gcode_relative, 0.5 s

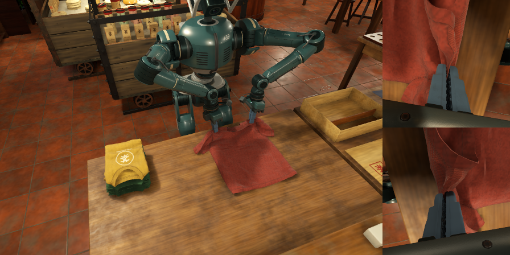R 349 -73 875, 14 13 -98, 99 8 15, 3. L 348 126 873, 14 -13 -98, -99 7 -15, 3. Base. Camera 1132 -439 1691, -70 22 -68, 31 95 -2

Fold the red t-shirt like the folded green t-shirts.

T1 G91 G1 X-39.9 Y2.6 Z-17.5 A-2.1 B-3.8 C10.9 S3.7
T2 G91 G1 X-39.6 Y4.0 Z-17.7 A1.4 B-3.4 C-8.4 S3.6
